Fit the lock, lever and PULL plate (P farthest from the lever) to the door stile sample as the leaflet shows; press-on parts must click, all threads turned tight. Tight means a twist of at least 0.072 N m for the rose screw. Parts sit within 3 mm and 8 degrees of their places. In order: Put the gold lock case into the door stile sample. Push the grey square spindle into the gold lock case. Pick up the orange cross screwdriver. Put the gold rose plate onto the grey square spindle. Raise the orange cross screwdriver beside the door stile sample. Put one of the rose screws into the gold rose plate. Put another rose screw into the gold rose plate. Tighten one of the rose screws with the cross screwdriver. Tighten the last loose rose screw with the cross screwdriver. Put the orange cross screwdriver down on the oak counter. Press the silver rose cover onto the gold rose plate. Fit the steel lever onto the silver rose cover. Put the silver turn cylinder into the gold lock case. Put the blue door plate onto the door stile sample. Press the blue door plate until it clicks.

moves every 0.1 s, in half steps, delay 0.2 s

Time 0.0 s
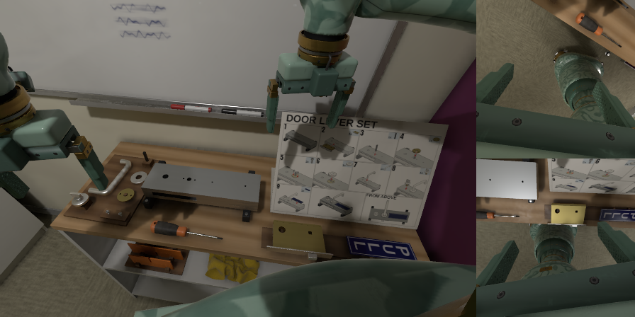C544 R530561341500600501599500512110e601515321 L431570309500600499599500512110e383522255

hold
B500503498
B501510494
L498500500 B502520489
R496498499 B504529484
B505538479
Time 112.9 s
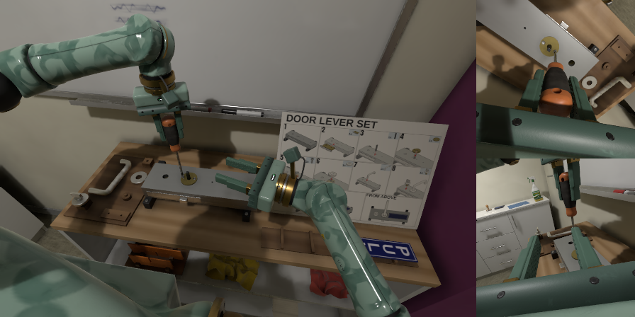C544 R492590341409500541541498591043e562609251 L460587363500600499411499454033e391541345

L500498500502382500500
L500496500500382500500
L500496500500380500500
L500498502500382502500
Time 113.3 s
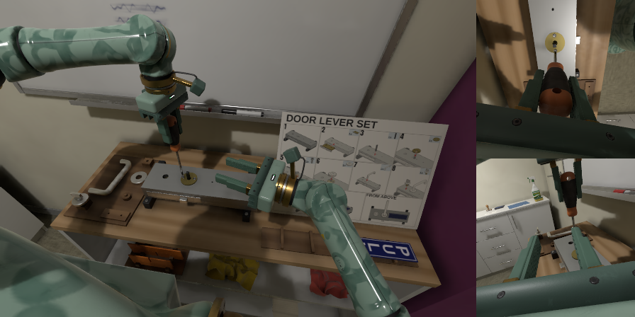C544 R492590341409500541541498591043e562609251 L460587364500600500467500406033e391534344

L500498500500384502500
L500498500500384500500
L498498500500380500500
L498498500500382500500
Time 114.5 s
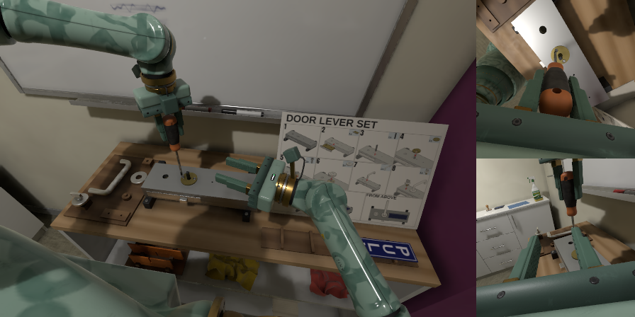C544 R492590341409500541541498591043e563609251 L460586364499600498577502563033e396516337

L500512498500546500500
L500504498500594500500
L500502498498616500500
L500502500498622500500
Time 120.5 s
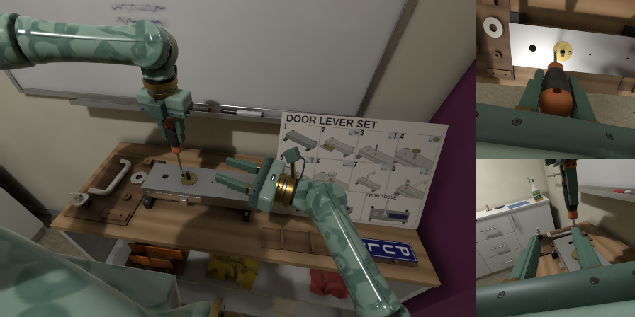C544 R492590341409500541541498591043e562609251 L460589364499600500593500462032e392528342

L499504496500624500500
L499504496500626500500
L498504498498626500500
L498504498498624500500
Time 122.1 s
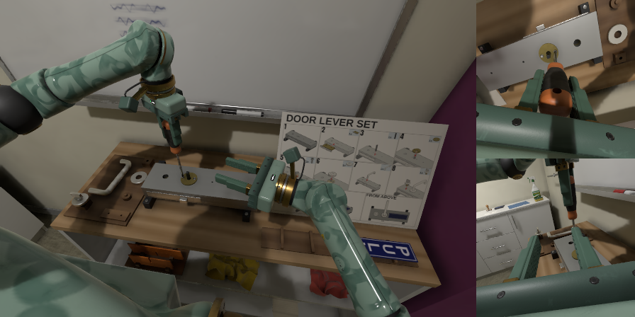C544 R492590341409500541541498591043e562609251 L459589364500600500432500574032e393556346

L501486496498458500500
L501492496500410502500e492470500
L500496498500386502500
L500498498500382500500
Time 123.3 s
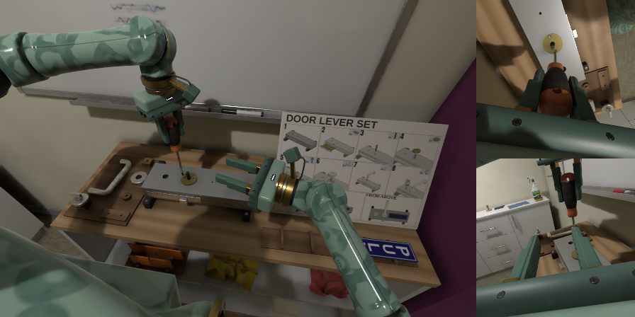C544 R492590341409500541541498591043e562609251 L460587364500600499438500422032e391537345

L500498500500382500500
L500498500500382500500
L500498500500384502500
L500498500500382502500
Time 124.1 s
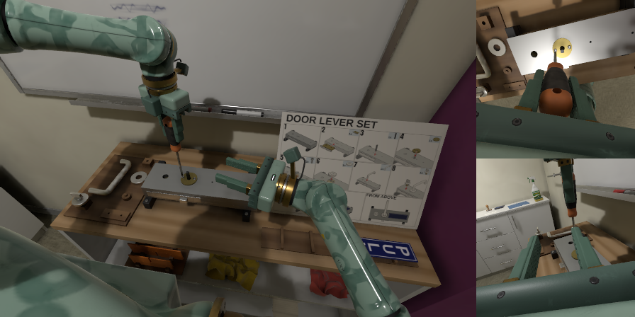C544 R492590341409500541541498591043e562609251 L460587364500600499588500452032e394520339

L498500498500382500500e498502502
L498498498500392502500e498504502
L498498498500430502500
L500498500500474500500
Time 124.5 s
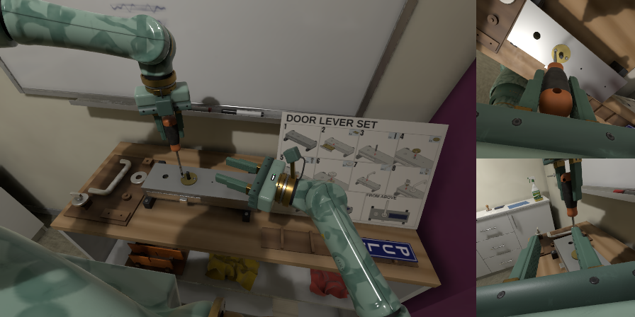C544 R492590341409500541541498591043e562609251 L460587364500600499594501535032e395517337

hold
hold
L500508500500500500500
L500514502498506500500
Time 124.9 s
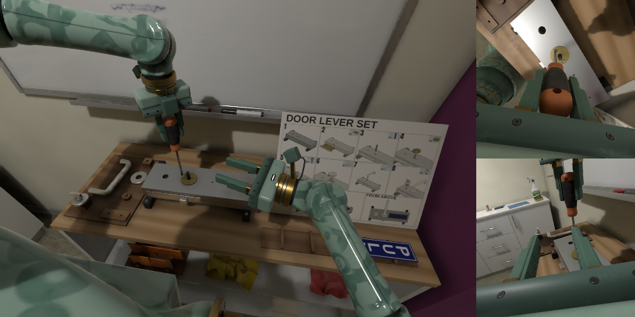C544 R492590341409500541541498591043e563609251 L460587364499600498584501554032e395517337

L500510502498548500500
L502504500498594500500
L502502498498618500500
L500500498498622498500
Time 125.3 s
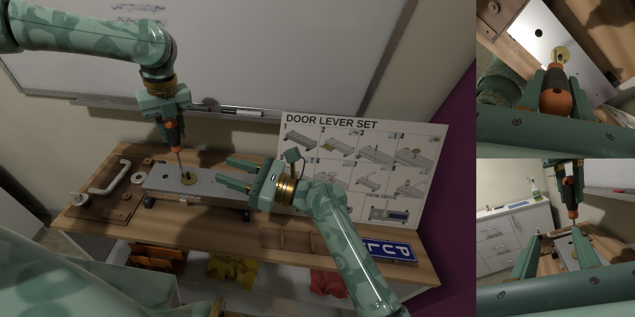C544 R492590341409500541541498591043e563609251 L460589365499600498595501533032e395519339

L500500498498624498500
L500502498498622498500
L501502496498622498500
L501502496498622498500
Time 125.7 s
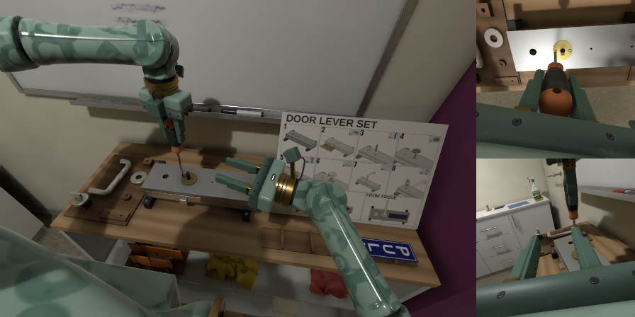C544 R492590341409500541541498591043e563609251 L460589365499600498578500438032e392531343

L499502496498622498500
L499502496498622498500
L499502496498622498500
L499502496498622498500
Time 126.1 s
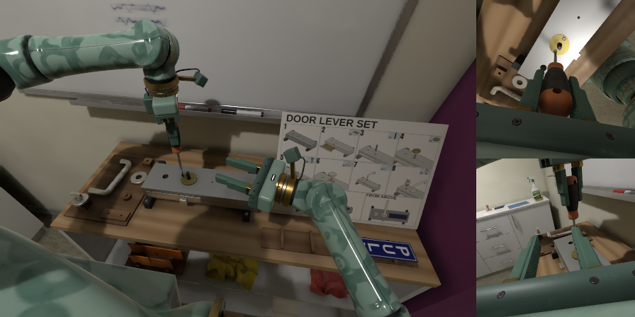C544 R492590341409500541541498591043e563609251 L460589364499600498512498401032e392538345

L499502496498620498500
L499502494498622498500
L497502493498624498500e508552502
L497502495498624498500
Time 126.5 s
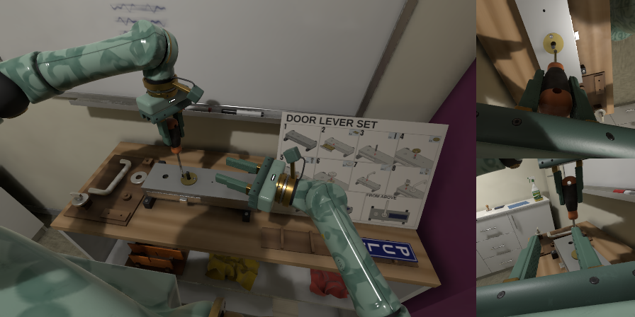C544 R492590341409500541541498591043e563609251 L460589364499600499422499437032e392549346

L497502497497622497500e506534499
L497502497497620497500e502514498
L497502497498622498500e498502500
L498502498498622498500e500500500
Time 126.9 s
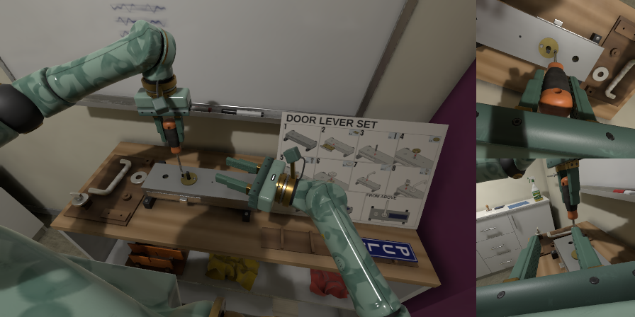C544 R492590341409500541541498591043e563609251 L460589364500600498401500511032e394556346

L498502500498622500500e502498500
L498500500496616499500e502496500
L498492498498572500500
L499484496498518502500
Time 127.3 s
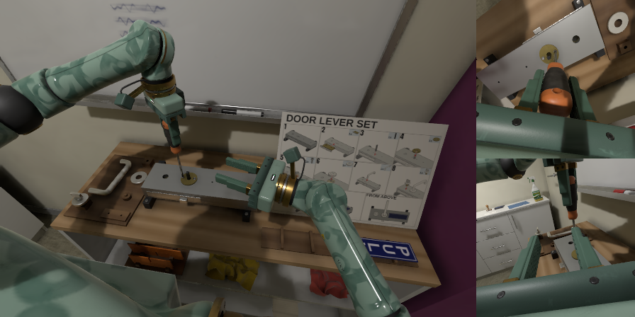C544 R492590341409500541541498591043e562609251 L459589364500600498446501584032e393556346

L501484496498456502500
L503492497500408502500
L500496498502386502500
L500498498502384502500
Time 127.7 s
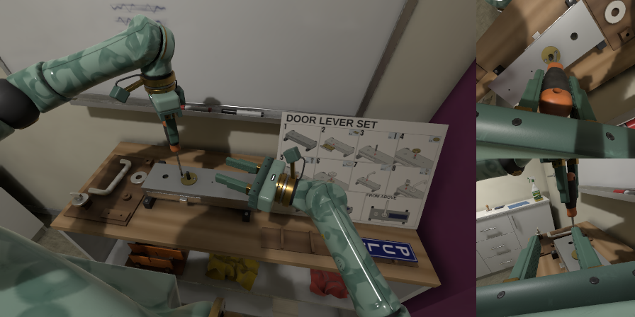C544 R492590341409500541541498591043e563609251 L459587364500600497444502583032e393553346

L503498497500382502500e493466496
L503498497500382502500
L502498498500384502500
L502498500502384502500
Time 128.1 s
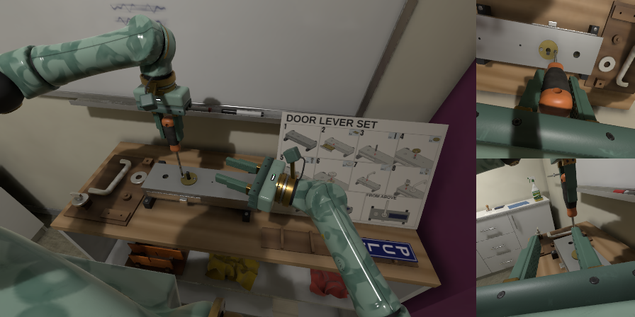C544 R492590341409500541541498591043e562609251 L460587364500600497401500511032e391544346

L502496500502382502500
L502496500500382502500
L502498500500382502500
L502498500500382502500
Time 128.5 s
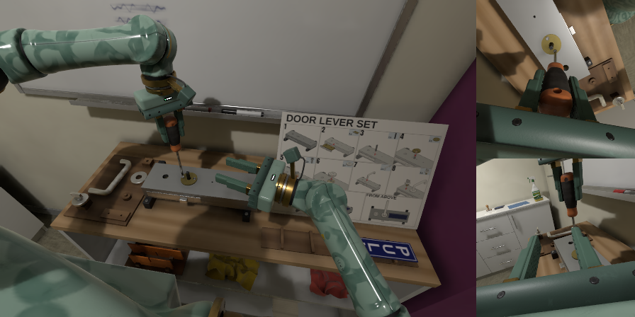C544 R492590341409500541541498591043e562609251 L460587364500600498426499432032e391535344

L500498502502382502500
L500498502502382502500
L500498502500384502500
L500498502500382502500
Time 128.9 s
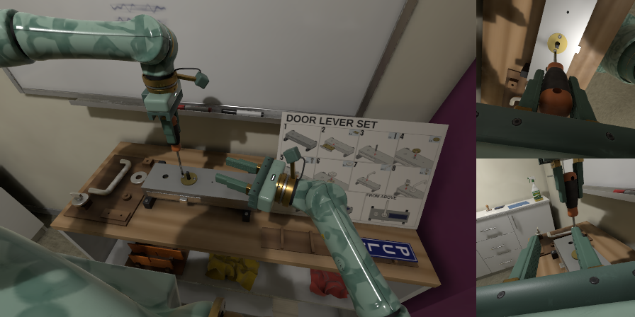C544 R492590341409500541541498591043e562609251 L460587364500600499515499401032e393525341

L498498502500382502500
L498496500502384502500e506482491
L498498500502384502500e501494496
L498500502500382502500e500500500
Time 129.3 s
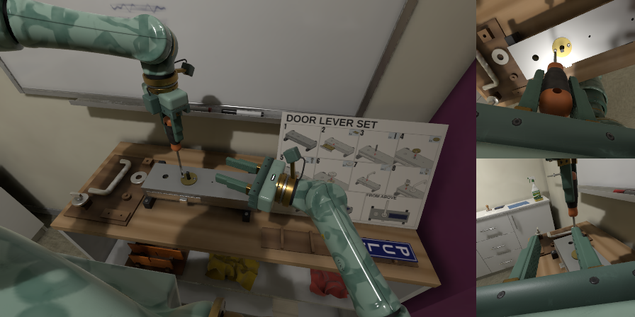C544 R492590341409500541541498591043e562609251 L460587365499600498579499439032e395519338

L496498499500384502500e498496498
L497498497500392500500e494500501
L498508498500430500500
L500516500500480500500
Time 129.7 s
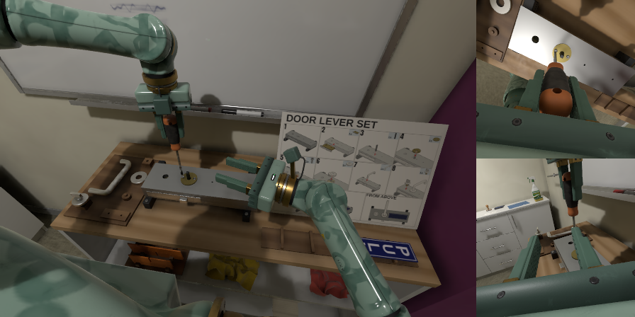C544 R492590341409500541541498591043e562609251 L460587365499600498598502519032e396518338

L500514498500544500500
L502504498500594498500
L502502498500620498500
L502502500498626498500
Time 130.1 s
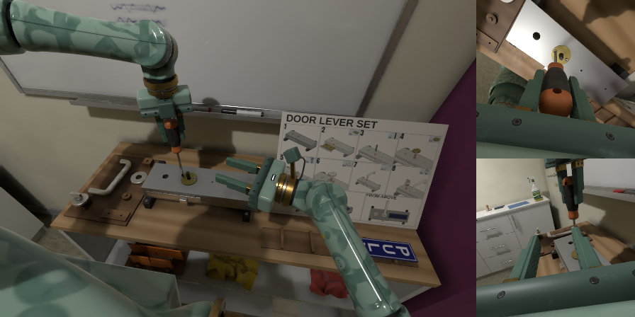C544 R492590341409500541541498591043e562609251 L460589365499600498598501518032e395520339

L500502498498626498500
L500502498499622496500
L501502496499624496500
L501502496498624498500
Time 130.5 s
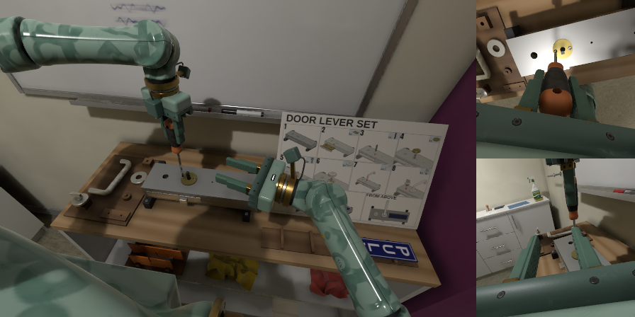C544 R492590341409500541541498591043e562609251 L460589365499600498575500434032e393529342

L501502496498624498500
L501502496499624496500
L499502496499626496500
L499502496499624496500
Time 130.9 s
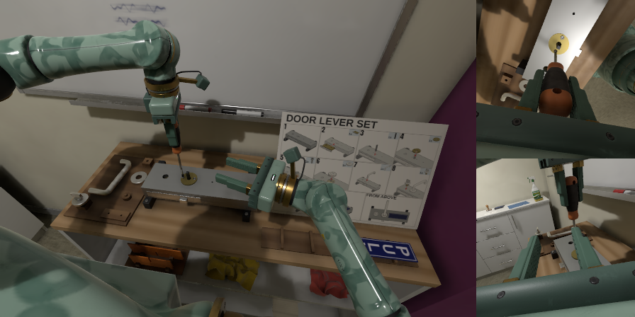C544 R492590341409500541541498591043e562609251 L461589364499600499496499400032e392538345

L499502496498622498500
L499502496498624498500
L497502495497624497500
L497502497497624497500
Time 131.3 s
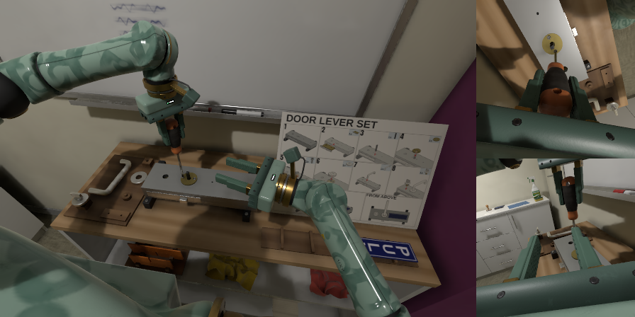C544 R492590341409500541541498591043e562609251 L460589364499600499419499441032e392547346

L497504497497624497500
L497504497497622497500e502520500
L497504497498622498500e498508500
L498504500498622498500e498502500
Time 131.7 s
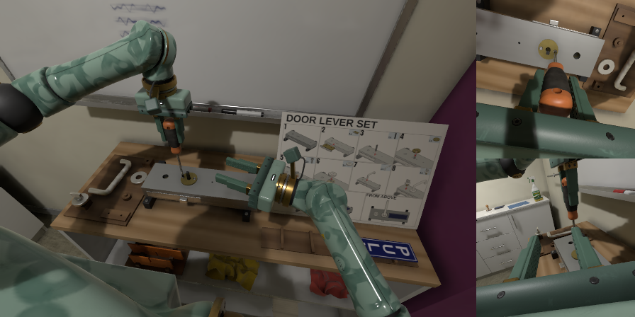C544 R492590341409500541541498591043e562609251 L460589364500600498404500527032e394555346

L498504500496622499500e502500500
L500504500496614499500e502502500
L500504498498572500500
L498504498498528500500
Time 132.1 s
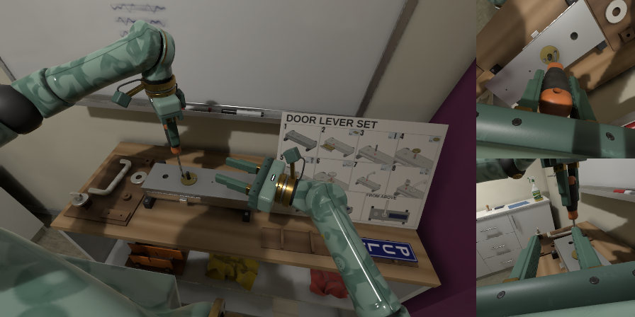C544 R492590341409500541541498591043e562609251 L459589364500600498460502592032e393556346

hold
hold
L501494496
L501484496498492502500
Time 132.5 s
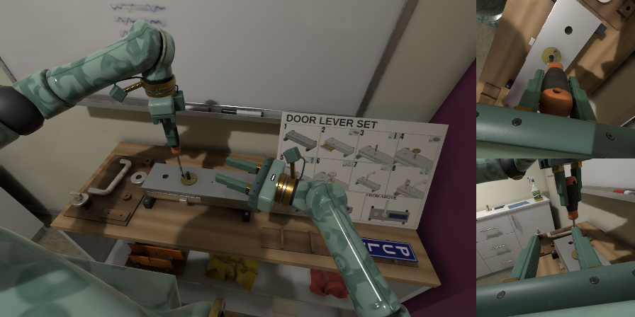C544 R492590341409500541541498591043e563609251 L459589365500600498482502598032e394557346

L501484496498452502500
L501492496500408502500
L500496498502386502500
L500498498502382502500
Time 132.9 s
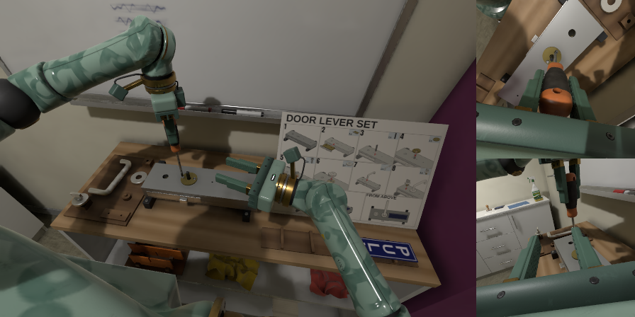C544 R492590341409500541541498591043e563609251 L459587364500600497460503591032e393553346

L501498496500384502500
L501498496500382502500
L502496498502382502500
L502498498502382502500
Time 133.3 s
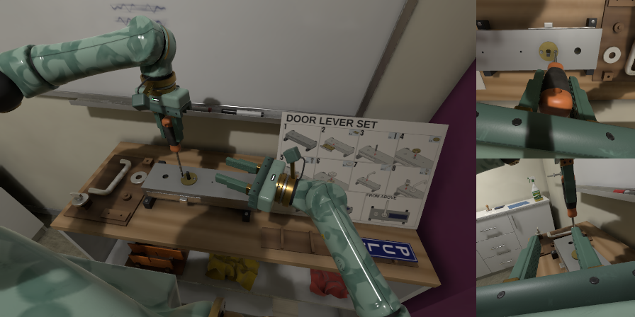C544 R492590341409500541541498591043e563609251 L460587364500600497402501518032e391541345

L502498498500382502500
L502498500500382502500
L502498502500382502500
L502498500502382502500
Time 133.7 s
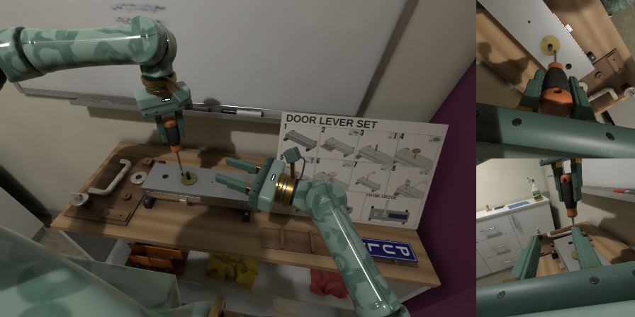C544 R492590341409500541541498591043e563609251 L460587364500600498416499446032e391535344

L502496500502384502500
L500496502500382502500
L500498502500382502500e518454481
L500498502500382502500
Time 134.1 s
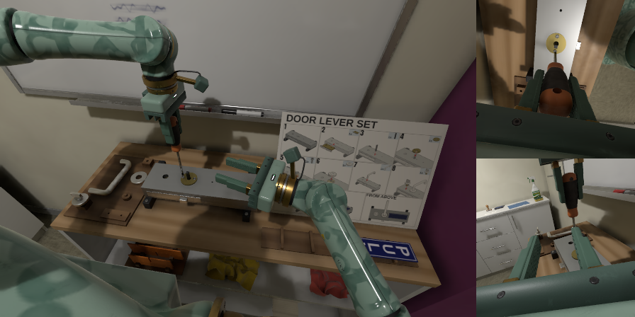C544 R492590341409500541541498591043e563609251 L461587364500600498498498400032e393524341

L500496502502384502500e511472486
L498498502502380502500e503494497
L496500501500382502500e498500500
L496500501500382502500e498500500
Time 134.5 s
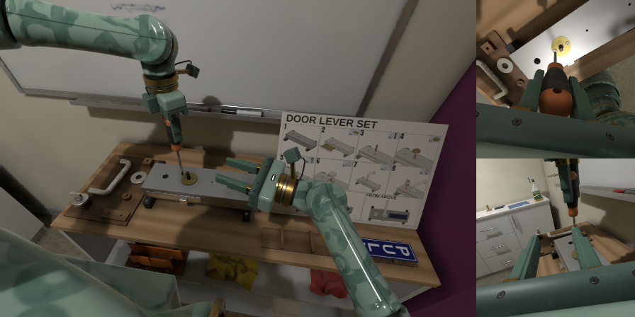C544 R492590341409500541541498591043e562609251 L461587365499600498567499426032e396518338

L498498500500382502500e498500500
L498500498500390502500e498500500
L498508500500432500500e495510505
L498516500500480500500e494518509
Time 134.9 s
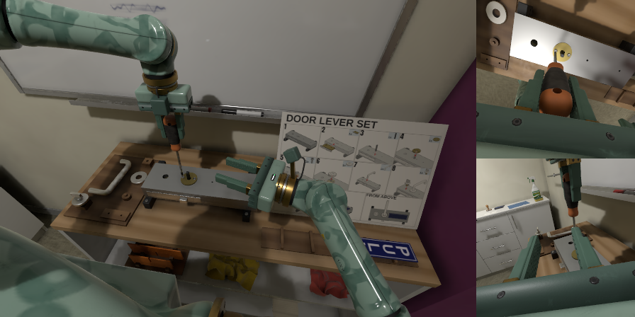C544 R492590341409500541541498591043e563609251 L460587365499600498600501503032e396518338

L500514498500544500500e489532514
L502504498500594498500
L502502498500618498500
L500502498498624498500
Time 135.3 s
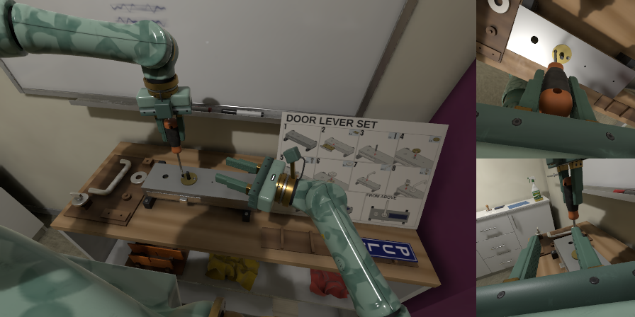C544 R492590341409500541541498591043e563610251 L460589365499600498600501500032e395521339

L500502498498624498500
L501502496498626498500
L501502496498624498500
L501502496499622496500
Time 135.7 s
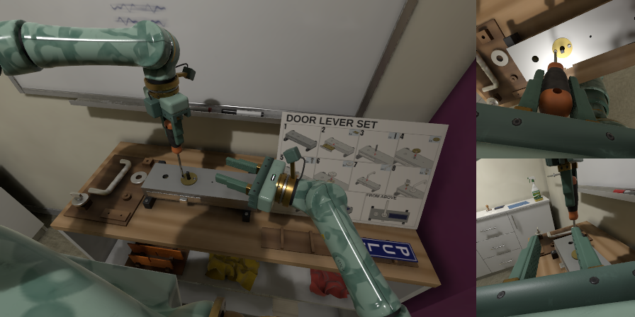C544 R492590341409500541541498591043e563610251 L461589365499600498563499422032e393531343

L499504496499622496500
L499504496499624496500
L499504496498622498500
L499504496498626498500
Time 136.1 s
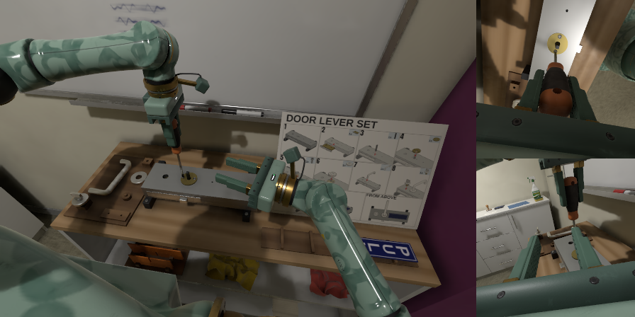C544 R492590341409500541541498591043e563610251 L460589364500600499479499402032e392540345

L499504496498624498500
L497504495498624498500
L497504495497624497500
L497504497497624497500
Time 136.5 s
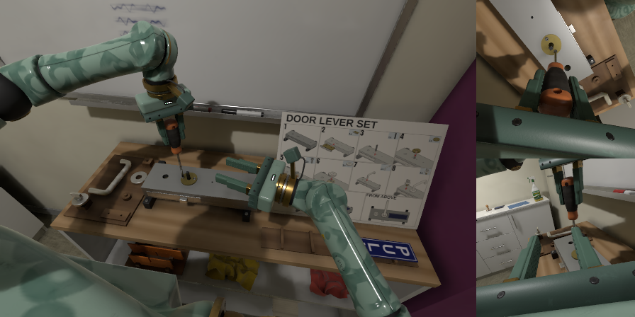C544 R492590341409500541541498591043e563610251 L460589364500600499410499455032e392549346

L497504497497624497500e507530497
L498504500498624498500e503516497
L498504500498624498500e500504498
L498504500498622498500e500502500
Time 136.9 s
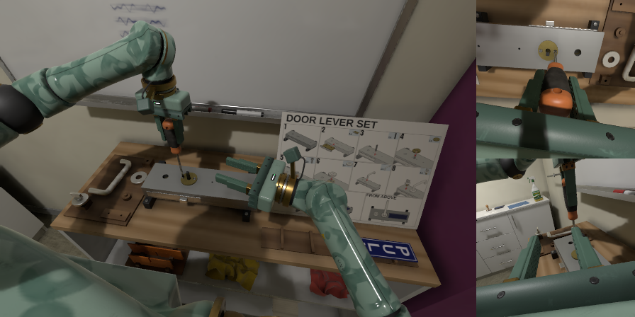C544 R492590341409500541541498591043e563610251 L459589364500600498409501542032e393556346

L500504500498624500500e502502500
L500502500498616500500
L500494498498576500500
L498486498498524500500
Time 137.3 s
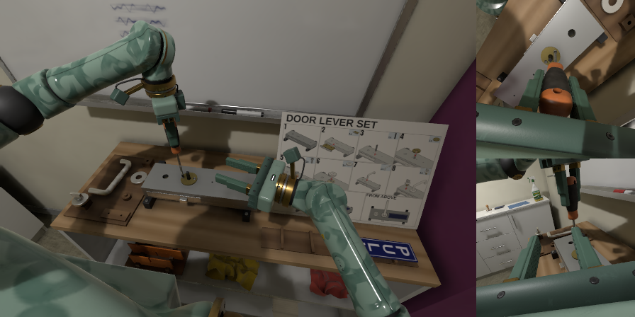C544 R492590341409500541541498591043e562609251 L459589365500600498475502597032e394556346

L499486496498458500500
L501492496500408502500
L501496496502386502500e487464501
L500498498502382502500
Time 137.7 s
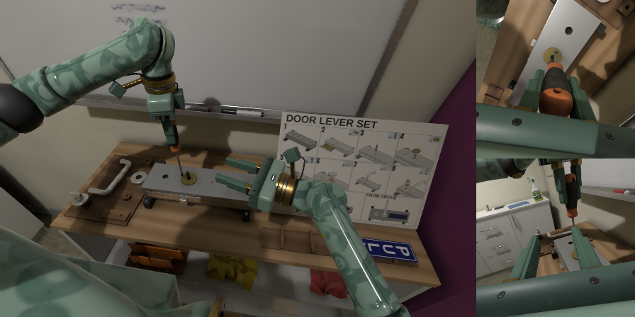C544 R492590341409500541541498591043e563609251 L459588364500600497475503597032e394555346

L500498498500382502500
L502496498500382502500
L503496497502382502500
L503498497502382502500
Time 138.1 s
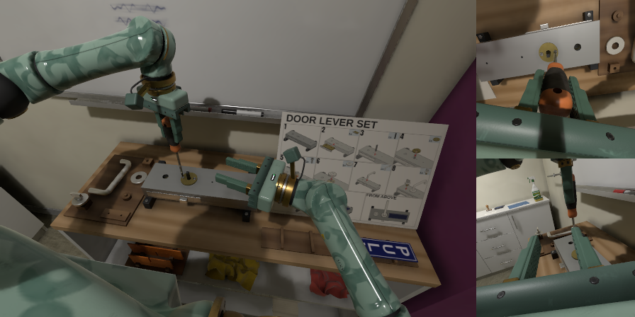C544 R492590341409500541541498591043e563610251 L460588364500600497406501534032e391545346

L502498498500382502500
L502498500500384502500
L502498500500384502500
L502498500500382502500
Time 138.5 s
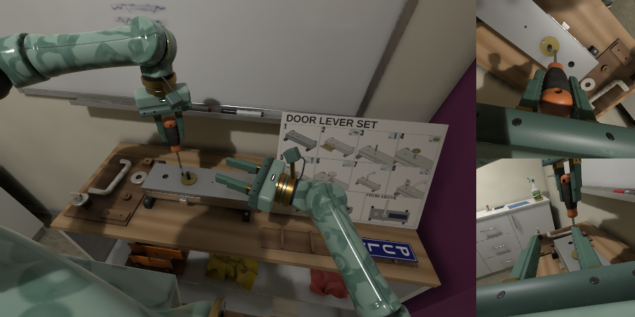C544 R492590341409500541541498591043e563610251 L460588364500600498408499460032e391538345

L502498500500382502500
L502498502502382502500
L500498502502382502500
L500498502500380502500
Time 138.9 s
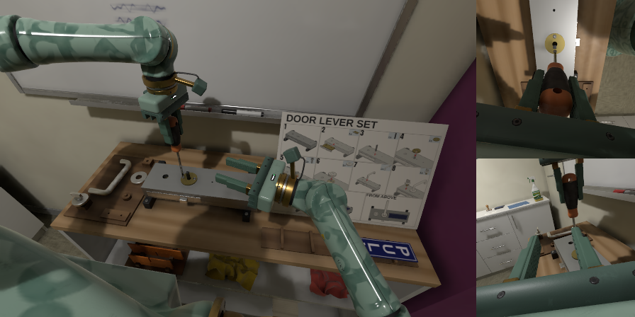C544 R492590341409500541541498591043e563610251 L461588364500600498470498405032e392529342

L500498500500382502500
L498496502500382502500
L498496502500382502500e508478490
L498498502500384502500e502496498
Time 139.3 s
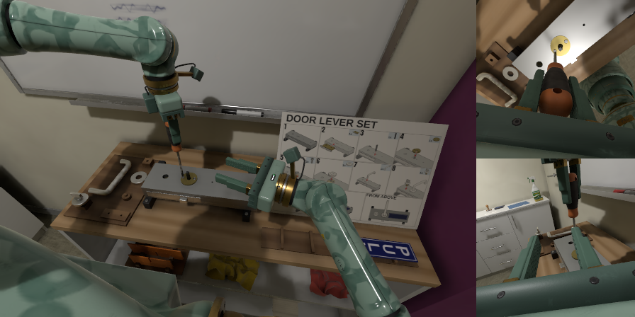C544 R492590341409500541541498591043e563610251 L461588365499600498554499416032e395521339

L496500501500382502500e500502502
L496500499502388502500e498498500
L498498498502432502500
L500498498500474500500
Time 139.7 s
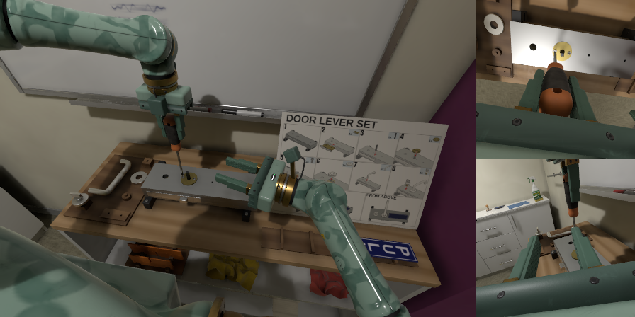C544 R492590341409500541541498591043e562609251 L460588365499600498600501495032e396518338

hold
hold
L498506500500500500500
L500514498500506500500
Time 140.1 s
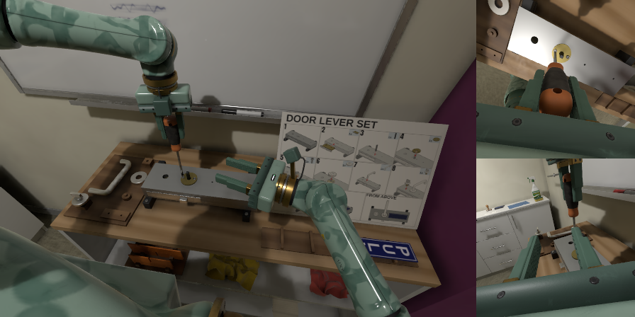C544 R492590341409500541541498591043e562609251 L460588365499600498600501507032e396517338

L500512498500542500500
L502504498500582498500
L502500498500604498500
L502500498500608498500
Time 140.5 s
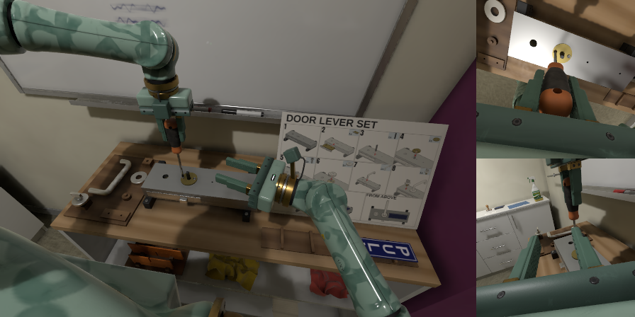C544 R492590341409500541541498591043e562609251 L460590365499600498599501486032e395520339

L500500498498608498500
L500500498498608498500
L501502496500606498500
L501500496501606496500
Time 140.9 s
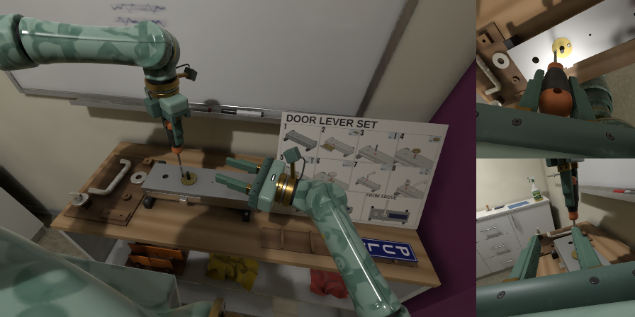C544 R492590341409500541541498591043e562609251 L461590365499600498561499421032e393528342

L501500496499608496500
L501500496498606498500
L501500496498606498500
L499500496498600498500
